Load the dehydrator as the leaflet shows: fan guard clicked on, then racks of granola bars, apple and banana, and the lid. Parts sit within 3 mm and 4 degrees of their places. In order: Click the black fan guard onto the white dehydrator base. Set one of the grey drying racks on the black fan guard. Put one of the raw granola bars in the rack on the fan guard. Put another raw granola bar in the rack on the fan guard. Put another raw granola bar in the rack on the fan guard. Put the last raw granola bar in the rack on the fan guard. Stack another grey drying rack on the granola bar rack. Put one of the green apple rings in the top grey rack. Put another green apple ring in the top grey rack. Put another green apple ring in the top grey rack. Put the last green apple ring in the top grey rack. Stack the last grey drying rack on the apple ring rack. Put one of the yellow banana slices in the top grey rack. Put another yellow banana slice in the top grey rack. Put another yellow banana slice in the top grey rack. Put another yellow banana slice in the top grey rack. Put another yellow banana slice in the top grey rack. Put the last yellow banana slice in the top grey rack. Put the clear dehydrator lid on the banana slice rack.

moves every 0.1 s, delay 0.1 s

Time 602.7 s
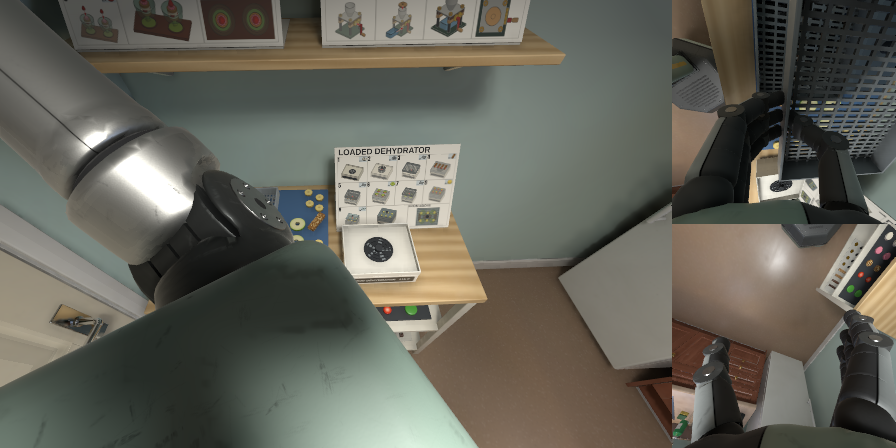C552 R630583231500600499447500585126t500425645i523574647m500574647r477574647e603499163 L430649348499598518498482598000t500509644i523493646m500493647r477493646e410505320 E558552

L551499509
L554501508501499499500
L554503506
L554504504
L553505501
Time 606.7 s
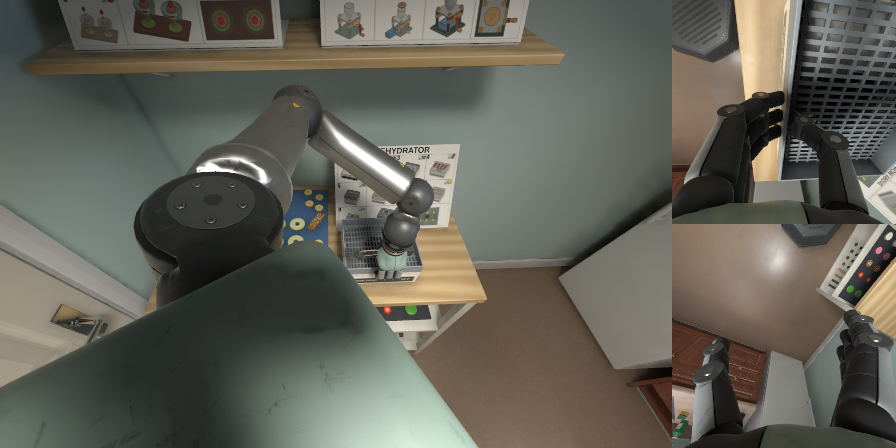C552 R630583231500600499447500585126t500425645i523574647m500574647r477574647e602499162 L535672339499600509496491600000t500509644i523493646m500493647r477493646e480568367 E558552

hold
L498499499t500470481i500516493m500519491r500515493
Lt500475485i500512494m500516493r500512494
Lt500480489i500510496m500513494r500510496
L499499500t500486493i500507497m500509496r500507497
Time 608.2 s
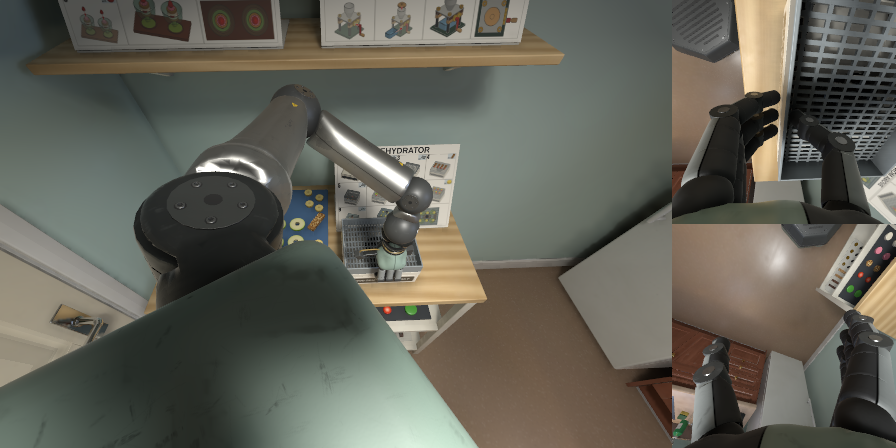C552 R630583231500600499447500585126t500425645i523574647m500574647r477574647e602499162 L535672340499600508496492600013t500516644i523486646m500485647r477486646e480567368 E558552

hold
L499497499
L499487499
L497475500t500502500i500497500m500498499r500498500
L487469506499500499500t500505500i500494500m500495499r500494500
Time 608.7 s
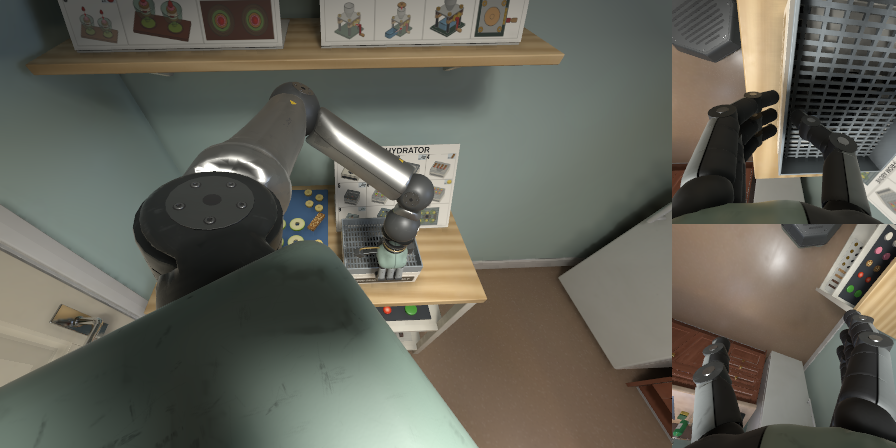C552 R630583231500600499447500585126t500425645i523574647m500574647r477574647e602499162 L534669339499600508496492600015t500517645i523485646m500485647r477485646e479566368 E558552

L474469511t500509500i500491501m500491500r500491501
L462478516499500500500t500511500i500489500m500489500r500489500
L455488519498500501500t500512500i500489500m500489500r500489500
L452496518t500512500i500488500m500489500r500489500
L451502515498500500500t500512500i500488500m500488500r500488500
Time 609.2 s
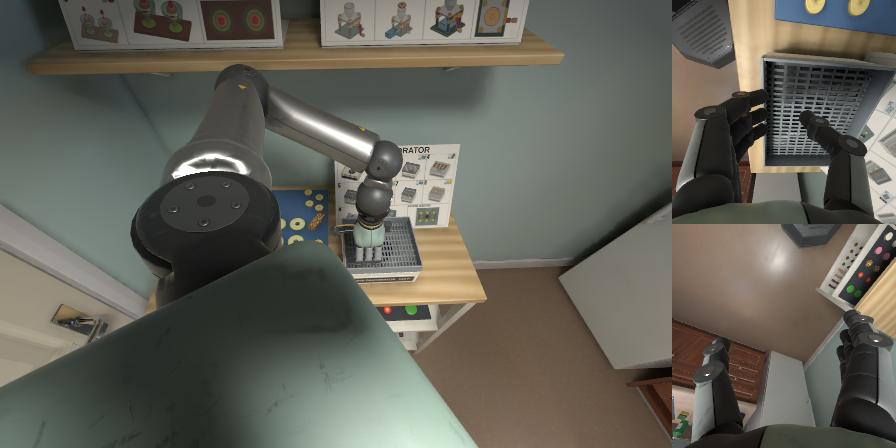C552 R630583231500600499447500585126t500425645i523574647m500574647r477574647e602499162 L517657347500600505496495600040t500529645i523472646m500472646r477472646e457559368 E558552

L451506512t500512500i500488500m500488500r500488500
L451509510499500500500t500513500i500488500m500488500r500488500
L451513507499501500500t500513500i500488500m500488500r500488500
L451517505499501500500t500513500i500488500m500488500r500488500
L454521502499500500500t500511500i500490500m500490500r500490500e469494479
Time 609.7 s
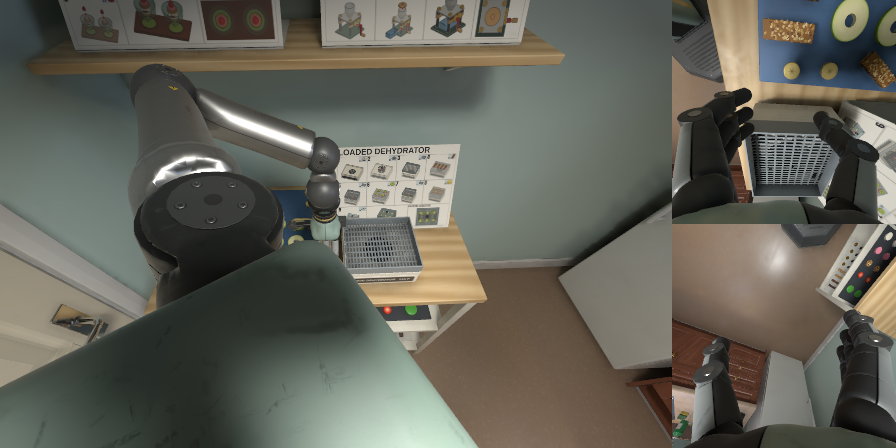C552 R630583231500600499447500585126t500425645i523574647m500574647r477574647e603499163 L490662353500600502497498600075t500546645i523454647m500454647r477454647e428555357 E558552

Re500502502 L457525501499500500500e476497483
L464529500499500500500
L474529499
L484527498
L493522498500500500500
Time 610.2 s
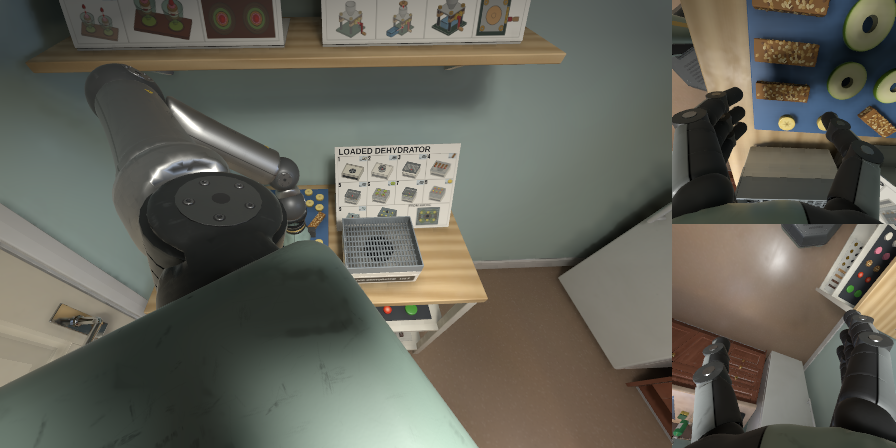C552 R630582231500600499447500585126t500425645i523574647m500574647r477574647e603499163 L471677353500600500497500600091t500555645i523446647m500446647r477446647e418552349 E558552

L497512498
hold
hold
hold
hold
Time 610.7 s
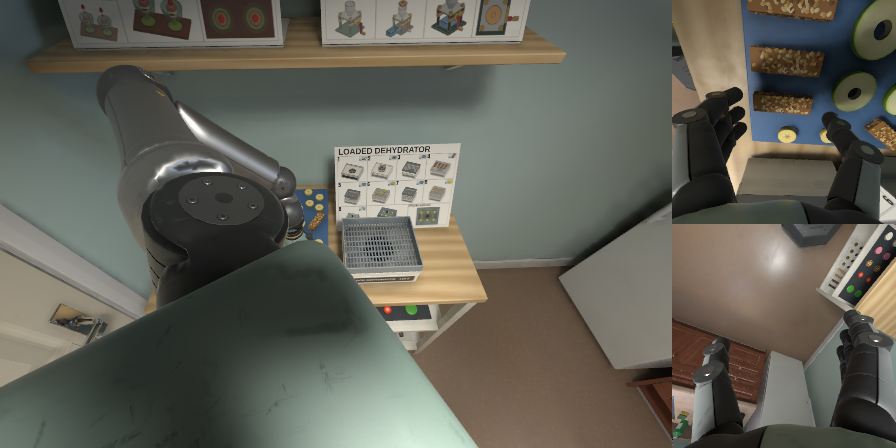C552 R630582231500600499447500585126t500425645i523574647m500574647r477574647e603499163 L470682353500600500497500600091t500555645i523446647m500446647r477446647e420553351 E558552

hold
L501500499
hold
hold
hold
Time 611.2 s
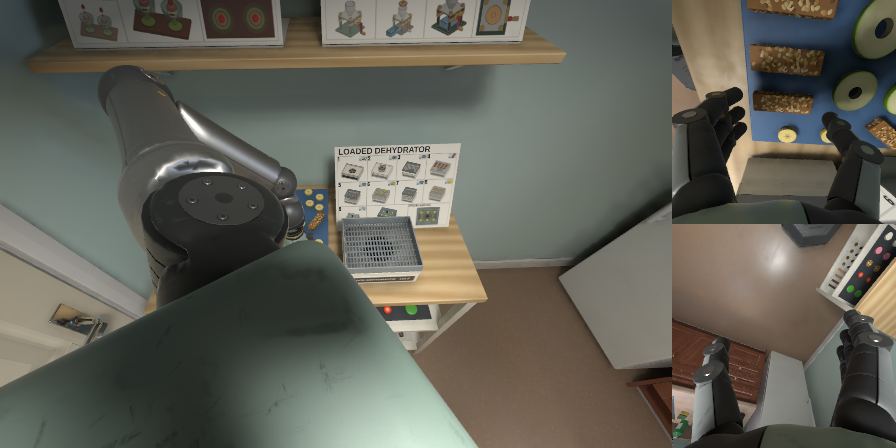C552 R630582231500600499447500585126t500425645i523574647m500574647r477574647e603499163 L470682353500600500497500600091t500555645i523446647m500446647r477446647e420554351 E558552

L500509498499500500500
L500519497
L500519498
L500512499t500496500i500501500m500502500r500501500
L500506499t500493500i500505500m500505500r500505500
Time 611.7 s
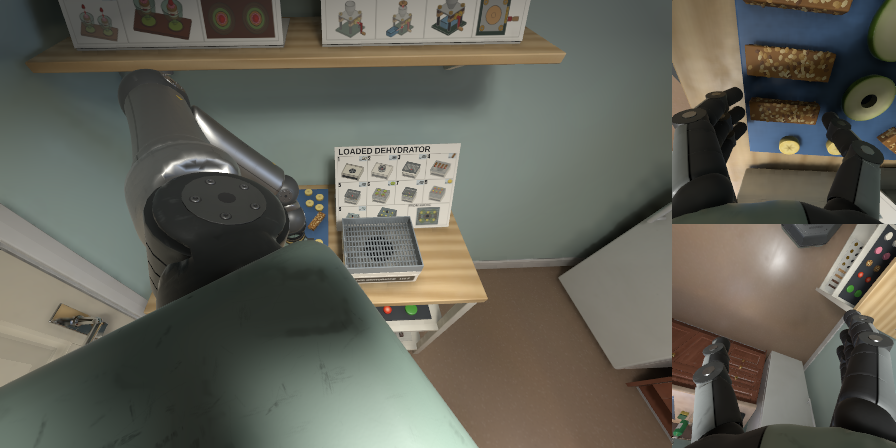C552 R630582231500600499447500585126t500425645i523574647m500574647r477574647e603499163 L471689352500600499497501600091t500555645i523446647m500446647r477446647e425556354 E558552

L500502498t500494500i500508500m500508500r500508500
Lt500497500i500505500m500505500r500505500
L499499499t500503500i500505500m500499500r500505500
Lt500502500i500501500m500501500r500501500
Lt500498500i500501500m500503500r500501500
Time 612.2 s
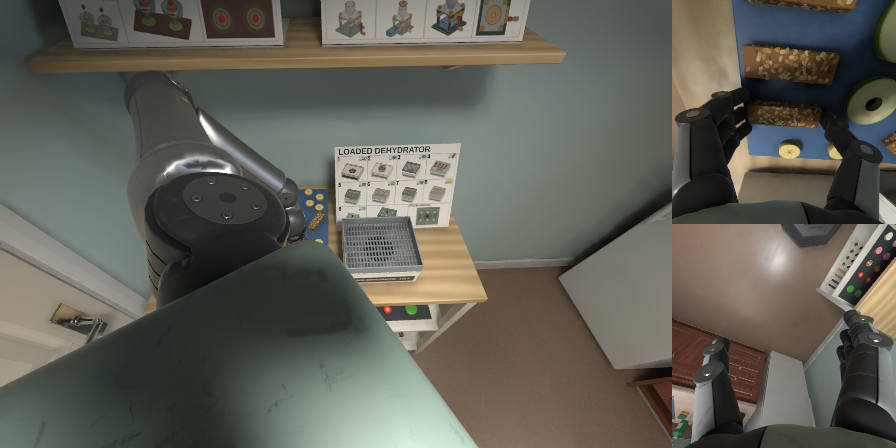C552 R630582231500600499447500585126t500425645i523574647m500574647r477574647e603499163 L471690352500600499497501600084t500552645i523453647m500450647r477454647e426557355 E558552

Lt500494500i500503500m500505500r500503500
Lt500493500m500505500
Li500504500m500506500r500504500
Lm500507500
Lt500495500i500503500r500502500
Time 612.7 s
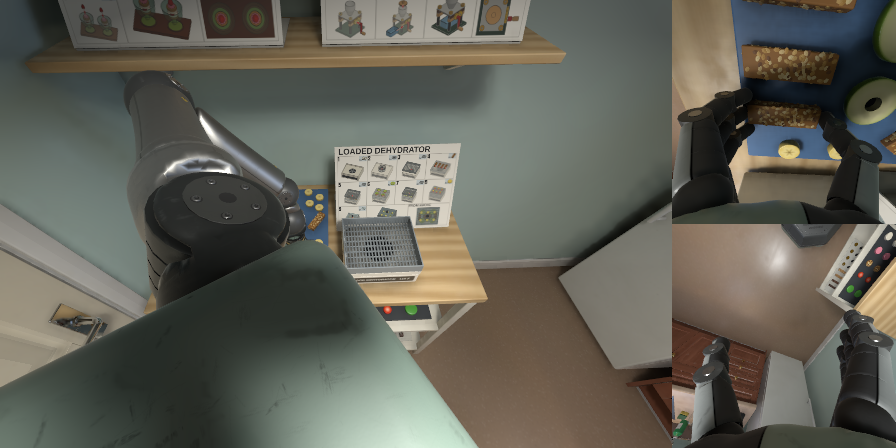C552 R630582231500600499447500585126t500425645i523574647m500574647r477574647e603499163 L471690352500600499497501600081t500550645i523457647m500451646r477457647e426557355 E558552

Lt500494500m500508500r500502500
Li500502500r500502500
L500497499
L501487499
L503475499
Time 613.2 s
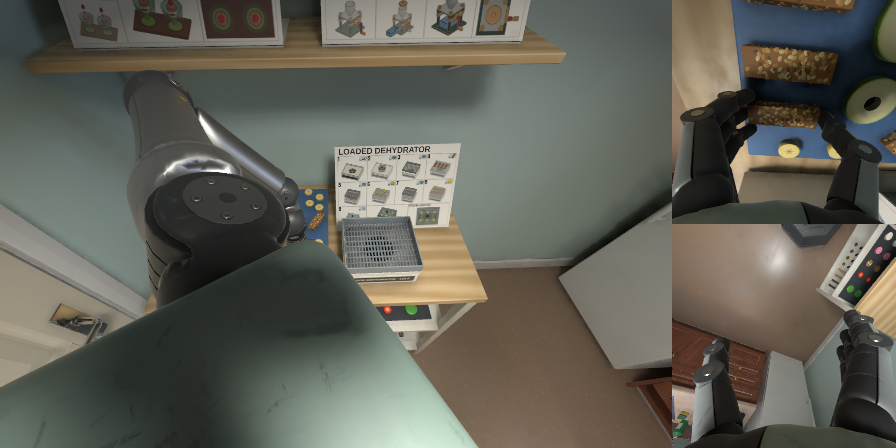C552 R630582231500600499447500585126t500425645i523574647m500574647r477574647e603499163 L471689352500600499497501600079t500549645i523459647m500452646r477459647e426557355 E558552

L509465500
L517459501t500494500i500501500m500509500r500502500
L526460502
L533464504
L539470505
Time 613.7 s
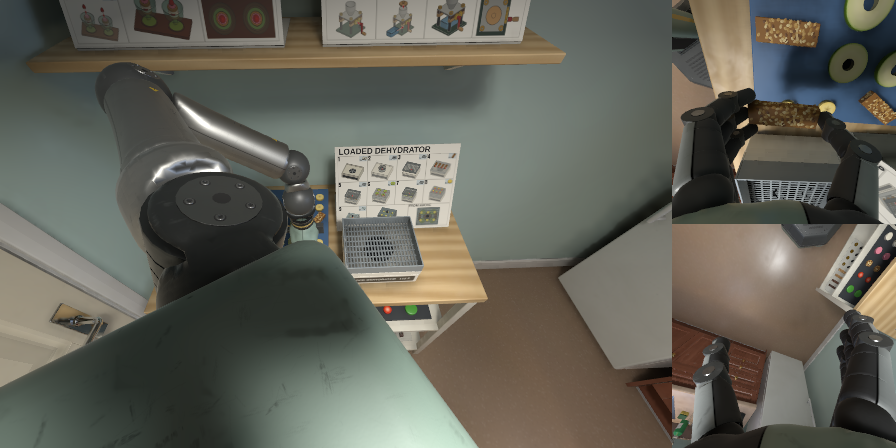C552 R630582231500600499447500585126t500425645i523574647m500574647r477574647e603499163 L480670354500600500497500600079t500549645i523460647m500452647r477461647e421553352 E558552

L543477506500499500500
L546482506
L546487506e543507523
L548493506
L548498506501499500500
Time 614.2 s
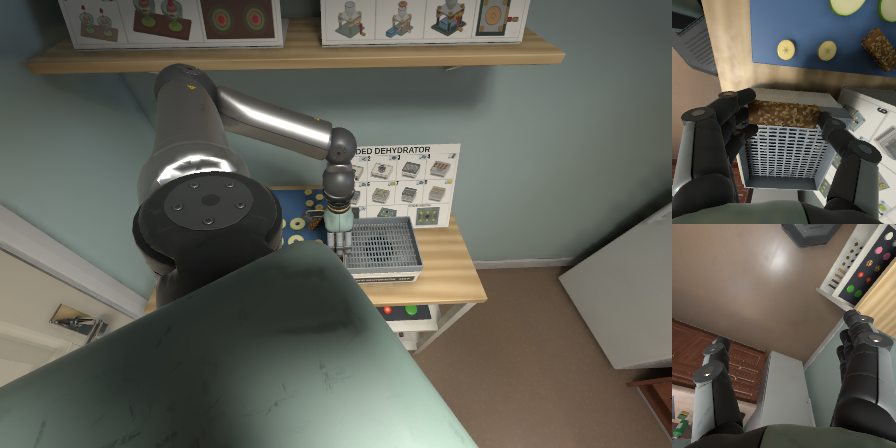C552 R630582231500600499447500585126t500425645i523574647m500574647r477574647e603499163 L504660358500600500496500600079t500549645i523460647m500452647r477461647e436557361 E558552

L545506505
L543512505
L530517503
L519520502
L509519501
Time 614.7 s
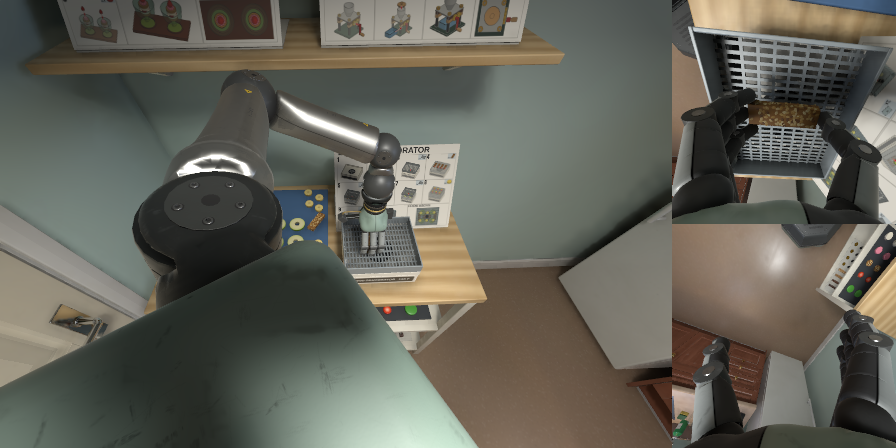C552 R630583231500600499447500585126t500425645i523574647m500574647r477574647e602499162 L525666362499600500495500600079t500549645i523460647m500452647r477461647e459561368 E558552

L502515500e511503501
L499508499e506502500
Le503501500
hold
hold
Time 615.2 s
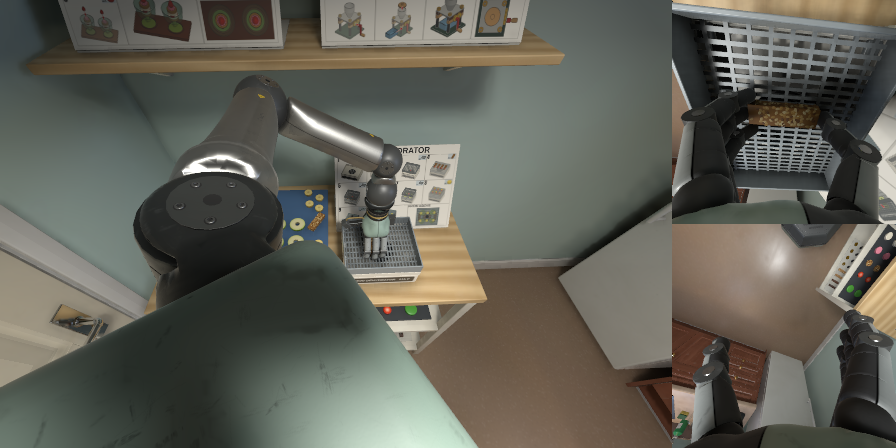C552 R630582231500600499447500585126t500425645i523574647m500574647r477574647e602499162 L527672362499600500495500600079t500549645i523460647m500452647r477461647e464563368 E558552

hold
hold
hold
L498499499
hold
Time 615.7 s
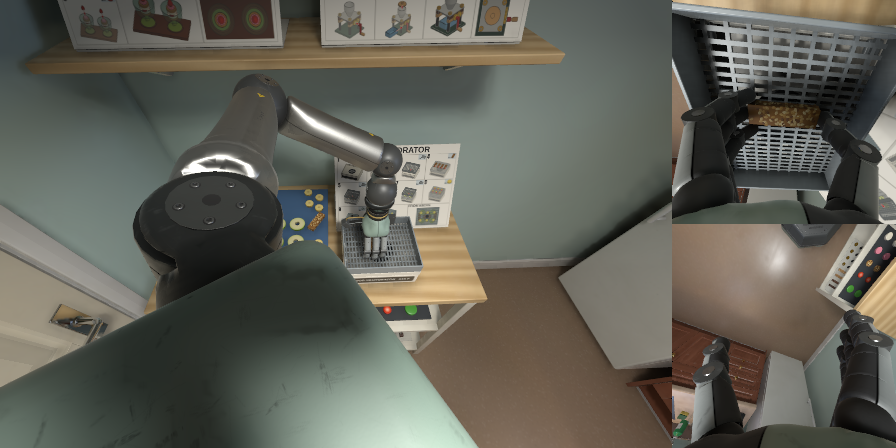C552 R630582231500600499447500585126t500425645i523574647m500574647r477574647e602499162 L527672362500600500495500600079t500549645i523460647m500452647r477461647e464563368 E558552

hold
hold
L500500500t500497500m500504500
L501501500t500499500m500500501
Lt500501500i500499500m500499500r500499500
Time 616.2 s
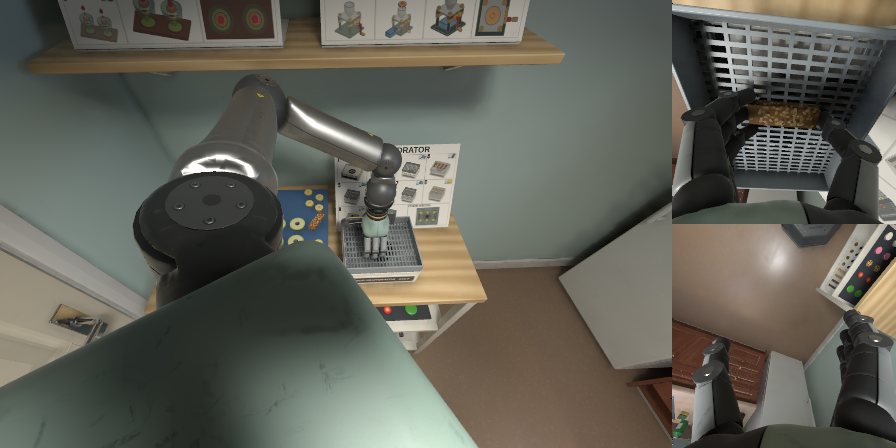C552 R630582231500600499447500585126t500425645i523574647m500574647r477574647e602499162 L527672362500600500495500600079t500549645i523460647m500452647r477461647e464563368 E558552

hold
Lt500502500i500498500m500500499r500498500
Lt500502500i500498500m500499500r500498500
Lt500506500i500494500m500495500r500494500
Lt500507500i500489500m500493500r500489500
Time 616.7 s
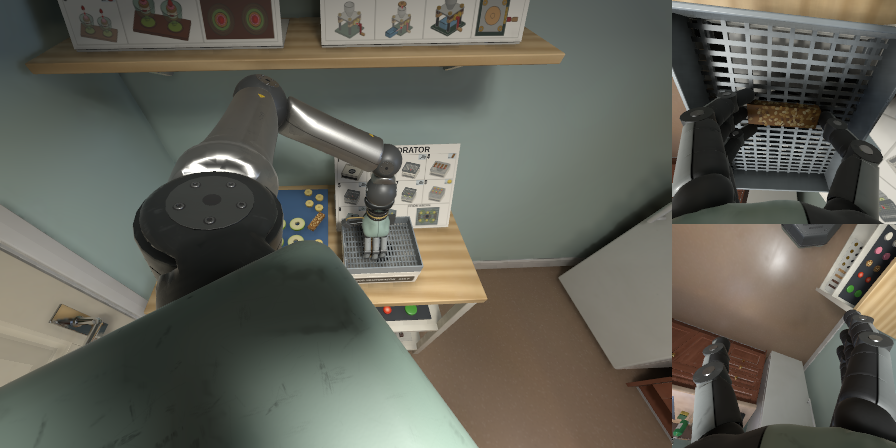C552 R630582231500600499447500585126t500425645i523574647m500574647r477574647e602499162 L527673362500600500495500600084t500551645i523458647m500449646r477459647e464563368 E558552

Lt500505500i500490500m500495500r500489500
Lt500501500m500499500
Lt500499500m500501500
L499497499m500503500
L496486499i500499500r500499500
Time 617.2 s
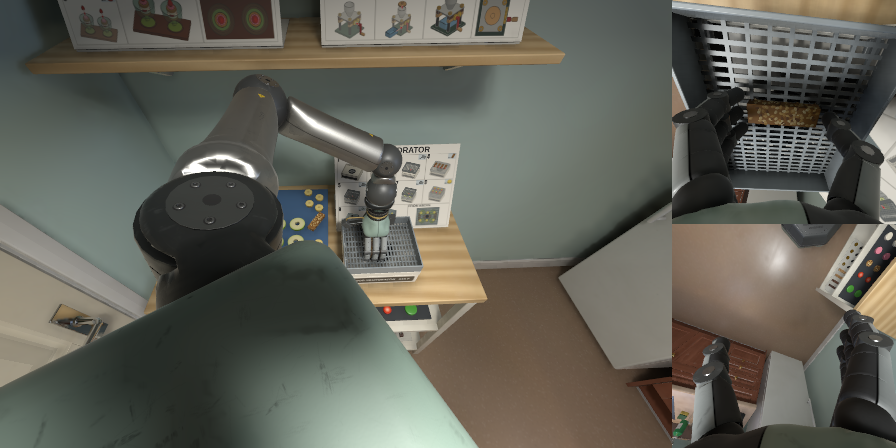C552 R630582231500600499447500585126t500425645i523574647m500574647r477574647e602499162 L527672362500600500495500600092t500555645i523448647m500445647r477448647e464563368 E558552

L492474498t500501500i500498500m500501500r500498500
L478468498500503501500
L463469498500507501500
L453482502500509500500
L448494507500511500500
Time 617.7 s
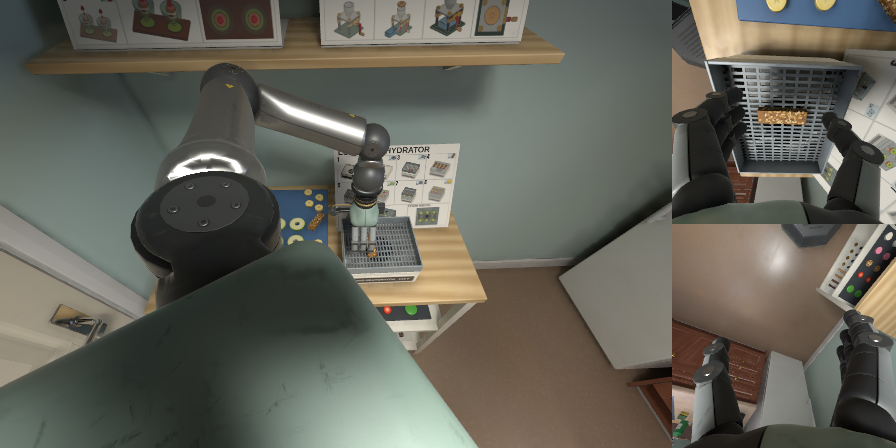C552 R630582231499600499447500585126t500425645i523574647m500574647r477574647e602499162 L515659362500600500502500600091t500555645i523446647m500446647r477446647e451558366 E558552

L450505515500512500500
L454513522500512501500
L461519529500512501500
L468522535500512500500
L475523539500512500500
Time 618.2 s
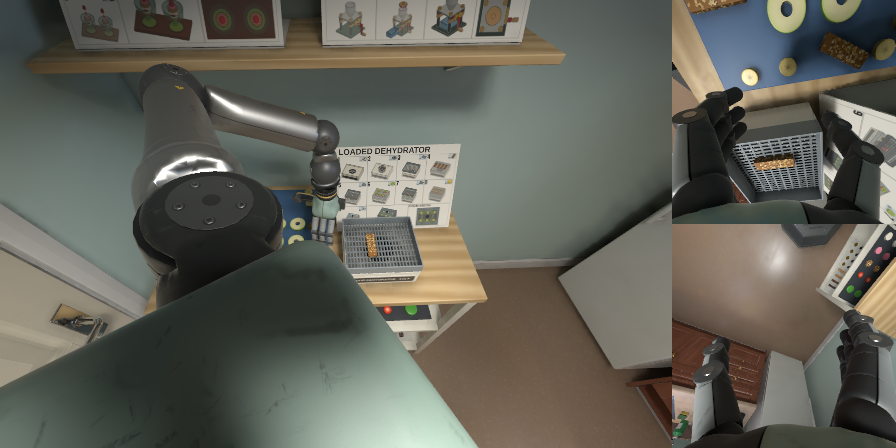C552 R630582231500600499447500585126t500425645i523574647m500574647r477574647e603499163 L491665374499600500525500597091t500555645i523446647m500446647r477446647e431556358 E558552

L479524541500511500500
L486523539501509500500
L491522535501508500500
L495519526501505500500
L497516518501503500500
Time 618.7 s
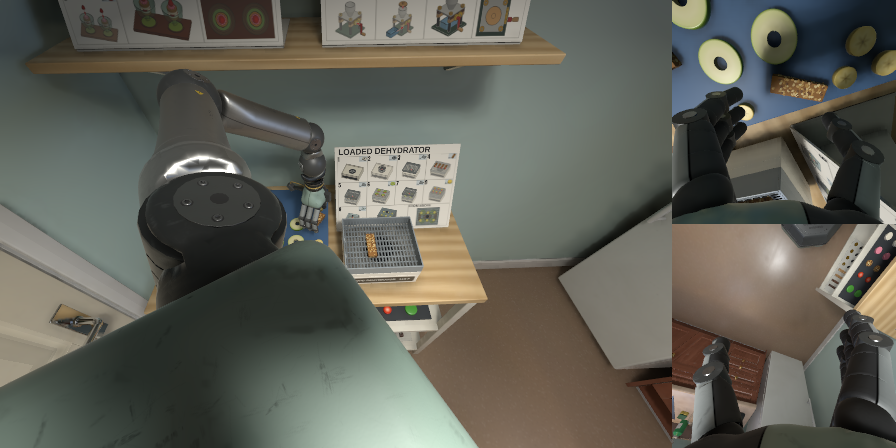C552 R630582231500600499447500585126t500425645i523574647m500574647r477574647e603499162 L482678395499600499541501591091t500555645i523446647m500446647r477446647e436558360 E558552

L498508508
L500501502
hold
hold
hold
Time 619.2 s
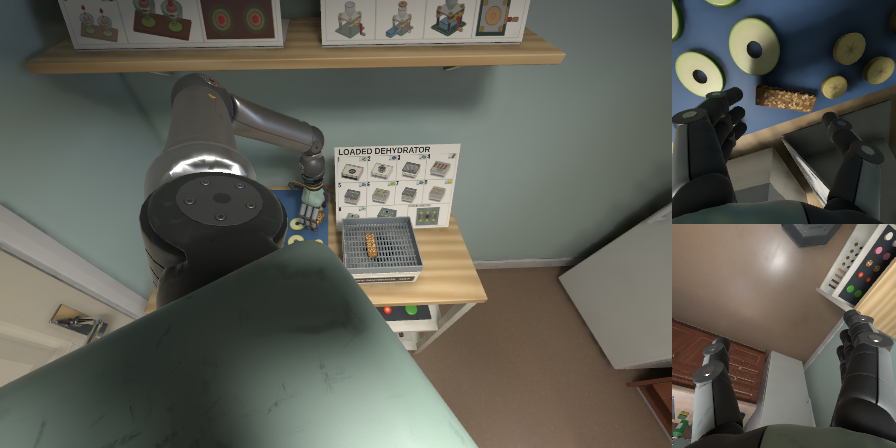C552 R630582231500600499447500585126t500425645i523574647m500574647r477574647e603499162 L482682399499600500543501590091t500555645i523446647m500446647r477446647e440561362 E558552

hold
L500499498
hold
hold
hold
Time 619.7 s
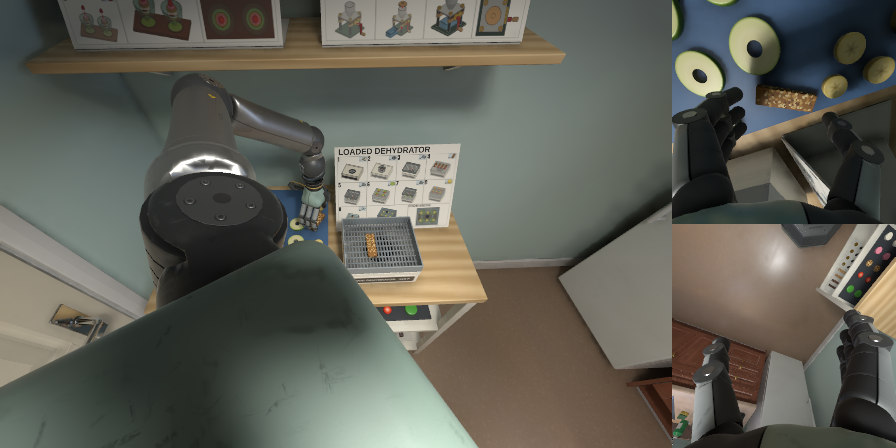C552 R630582231500600499447500585126t500425645i523574647m500574647r477574647e602499162 L482682398499600500543501590091t500555645i523446647m500446647r477446647e440561362 E558552

L500510499e510502504
L501520499499500500500
L502518500
L499513499t500498500i500501500m500502500r500501500
L499506499t500495500i500505500m500505500r500505500
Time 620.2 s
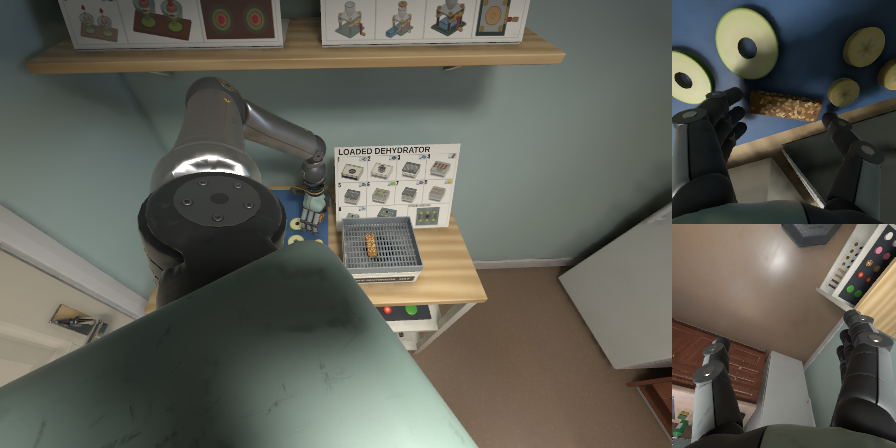C552 R630582231500600499447500585126t500425645i523574647m500574647r477574647e602499162 L482689399499600499543502590091t500555645i523446647m500446647r477446647e445563363 E558552

L500501498t500494500i500508500m500505500r500508500
Lt500492500i500505500m500505500r500504500
L500499498t500501500i500505500m500505500r500504500
Lt500503500i500500499m500501500r500500499
Lt500499500i500502500m500502500r500502500
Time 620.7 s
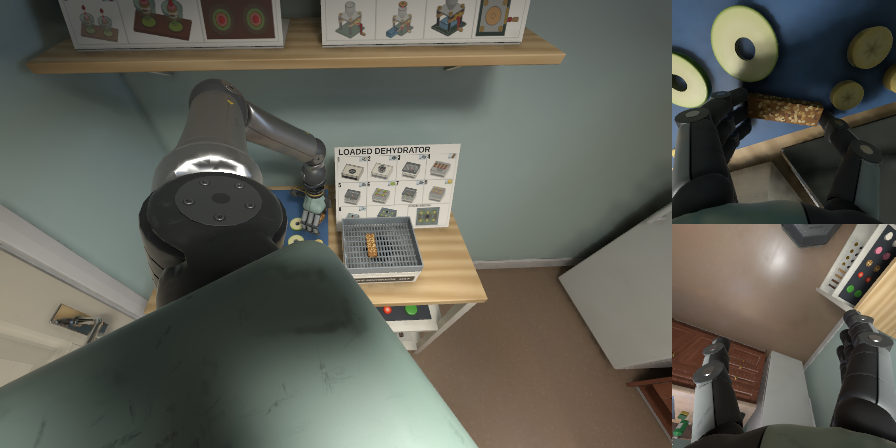C552 R630582231500600499447500585126t500425645i523574647m500574647r477574647e603499162 L482691399499600499543501590083t500552645i523453647m500451646r477453647e446564364 E558552

L500497499t500495500i500502500r500502500
L499487499t500495500m500502500
L499474498t500494500i500504500m500505500r500504500
L501463493i500505500m500506500
L504457486500499500500
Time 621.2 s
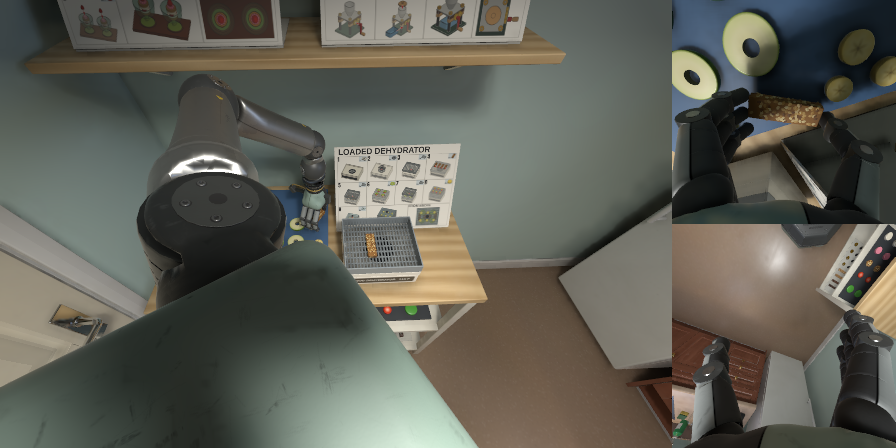C552 R630582231500600499447500585126t500425645i523574647m500574647r477574647e602499162 L482683398499600499543501590081t500551645i523454646m500452646r477456647e442561363 E558552

L508459478500496500500t500494500i500505500m500506500r500502500
L512463470500493500500
L517469464500492500500t500493500
L521476462500491500500
L526481462499490500500
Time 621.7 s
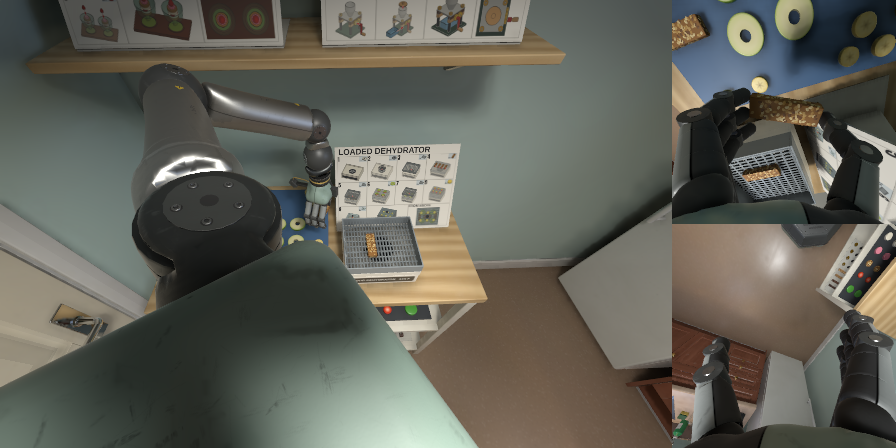C552 R630582231500600499447500585126t500425645i523574647m500574647r477574647e603499163 L489664384500600500533500594080t500550645i523455647m500453646r477458647e431556358 E558552

L530485463499489500500
L535489466500489500500
L539493470500489500500
L543497474499489500500e541504516
L545501480499488500500e546504515
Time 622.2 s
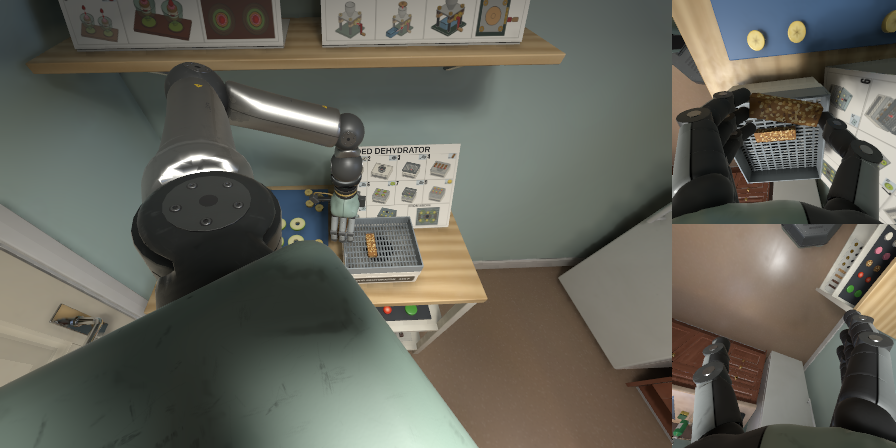C552 R630582231500600499447500585126t500425645i523574647m500574647r477574647e603499163 L508658366500600500513500599079t500550645i523455647m500453646r477458647e439557362 E558552

L548504486500489500500e550506513
L547508491500490500500e552506510
L545511496500490500500e549508506
L541514499500491499500e545511502
L532518500500494499500e537510500
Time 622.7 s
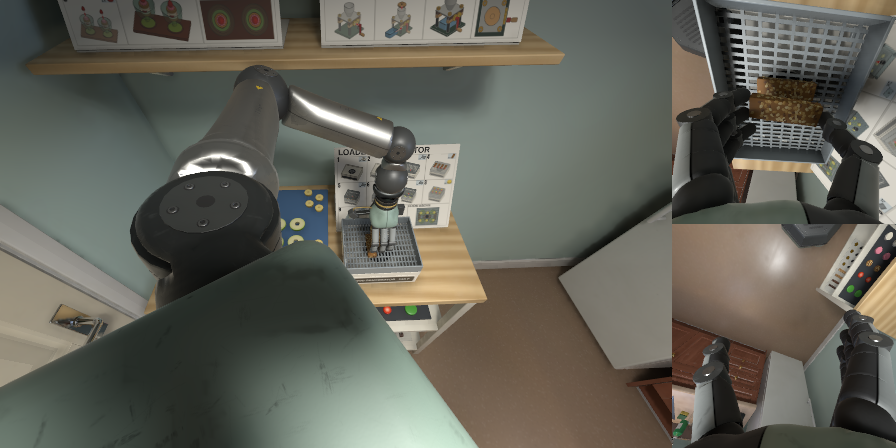C552 R630583231500600499447500585126t500425645i523574647m500574647r477574647e602499162 L533663362499600500493500600079t500550645i523455647m500453646r477458647e465560368 E558552

L522520501501496500500e530512498
L511518501e518511498
L503514500e508506499
L499507500
L499501499
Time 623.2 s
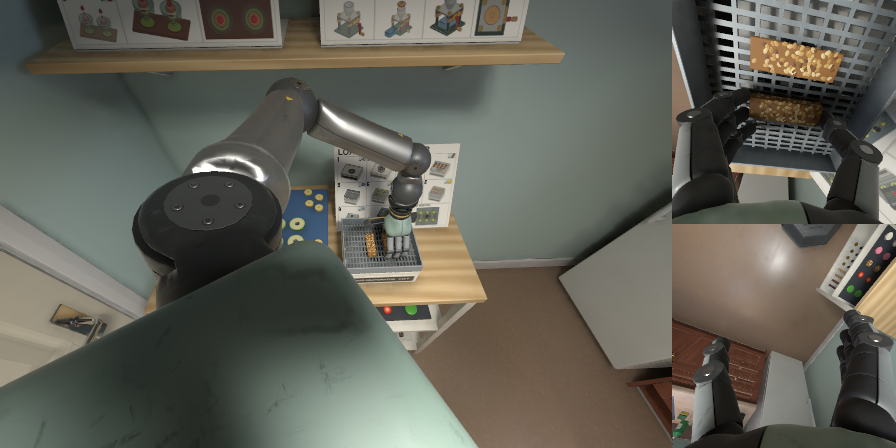C552 R630582231500600499447500585126t500425645i523574647m500574647r477574647e602499162 L542672363499600500488500599079t500550645i523455647m500453646r477458647e478565368 E558552

hold
hold
L500501499t500496500i500503500m500504500
L500502499t500499500i500501500m500501500
L499501499500500499500t500501500i500499500m500499500
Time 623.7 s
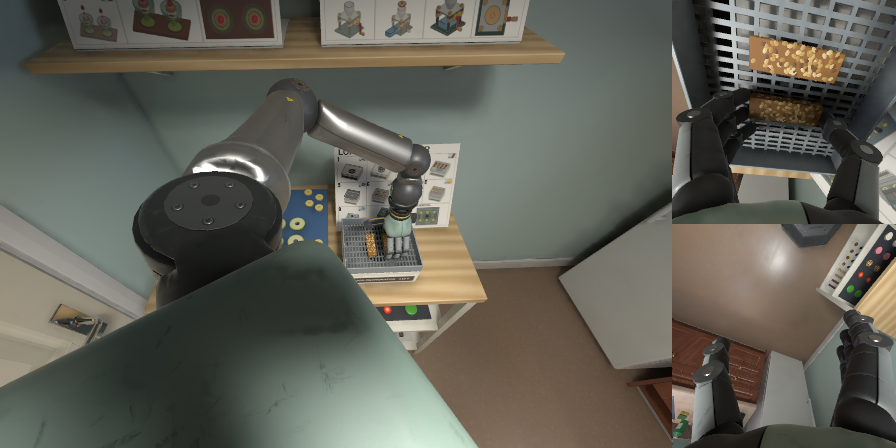C552 R630582231500600499447500585126t500425645i523574647m500574647r477574647e602499162 L542673363499600500488500599079t500550645i523455647m500453646r477458647e478565368 E558552

Lr500499500
Lt500501500i500499500m500499500r500498500
Lt500501500i500499500m500499500
Lt500503500i500496500m500497500r500496500
Lt500506500i500492500m500494500r500492500
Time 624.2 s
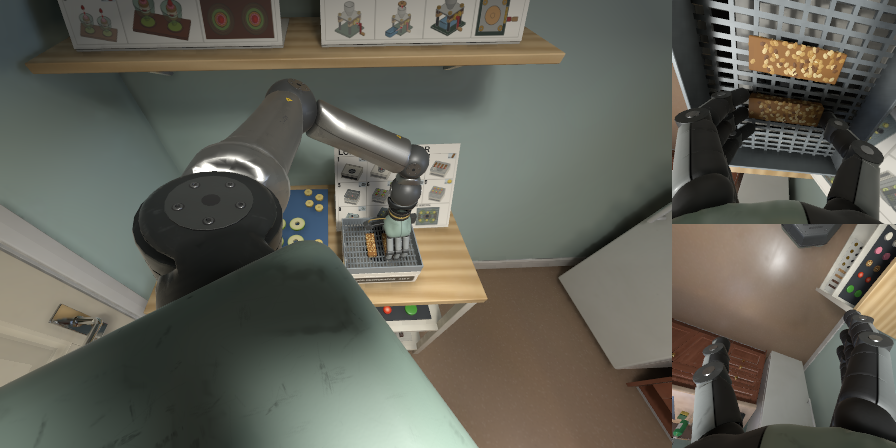C552 R630582231500600499447500585126t500425645i523574647m500574647r477574647e602499162 L542673363500600500488500599084t500552645i523453646m500451646r477457647e478565368 E558552

Lt500505500i500492500m500495500r500491500
Lt500502500i500493500m500498500r500493500
Lt500499500i500497500
Li500501500
hold
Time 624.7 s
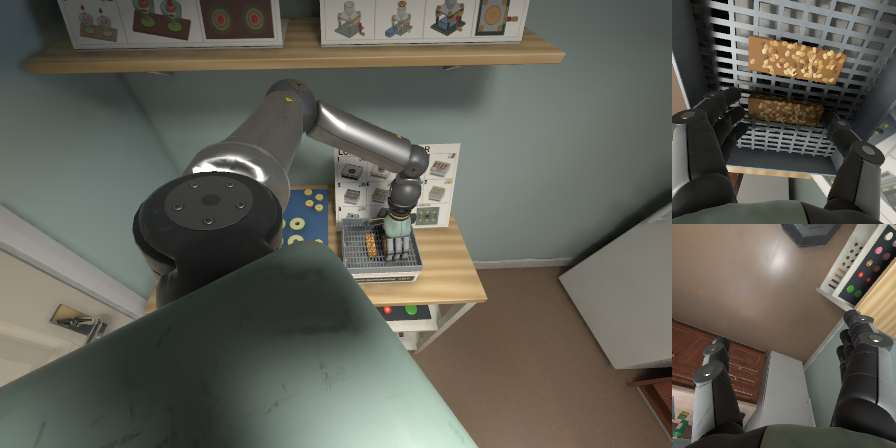C552 R630582231500600499447500585126t500425645i523574647m500574647r477574647e602499162 L542673363500600500488500599091t500555645i523445647m500446646r477447647e478565368 E558552

L499497500i500502500
L496487500
L491475499t500501500r500499500
L479468500
L465469501500501500500
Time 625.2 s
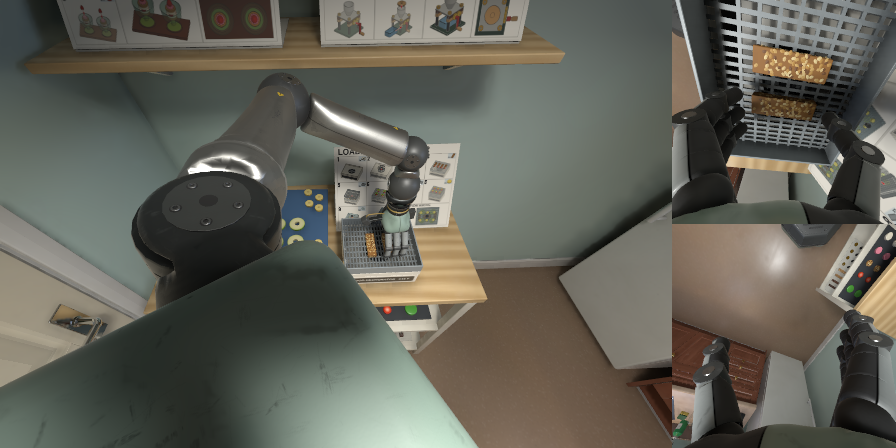C552 R630582231499600499447500585126t500425645i523574647m500574647r477574647e602499162 L539666363500600500488500599091t500555645i523446647m500446646r477447647e474563368 E558552

L455477501
L450487501500501501500
L448495501500502500500
L448500499500502500500
L448503497
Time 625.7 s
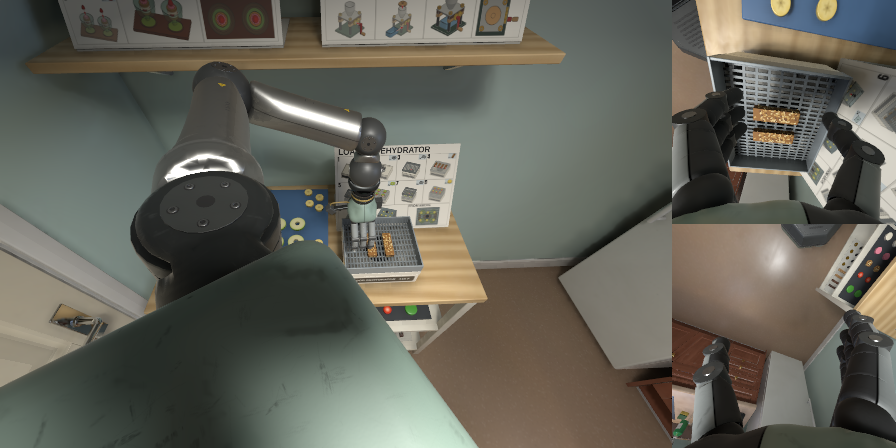C552 R630582231500600499447500585126t500425645i523574647m500574647r477574647e602499162 L513658363500600501490499600091t500555645i523446647m500446646r477447647e449558366 E558552

L448505496500501501500
L448507495500502500500
L447510494
L449512493500501500500
L450513492500502501500e467492476
